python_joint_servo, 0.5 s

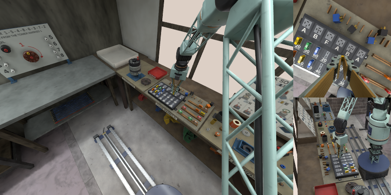R joints -42 46 92 -1 42 22, 665 556 72, 0 -2 -100, 36 -93 2, 7. Torso joints 155. Base. Camera 35 266 711, 47 48 -74, 71 -70 0
arm.servo_j([-0.725, 0.802, 1.607, -0.022, 0.741, 0.377])
arm.gripper.move(0.007)
torso.move(0.155)
base.move(0.000, 0.000, 0.000)

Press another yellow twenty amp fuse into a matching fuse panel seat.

arm.servo_j([-0.788, 0.836, 1.548, 0.000, 0.759, 0.792])
arm.gripper.move(0.000)
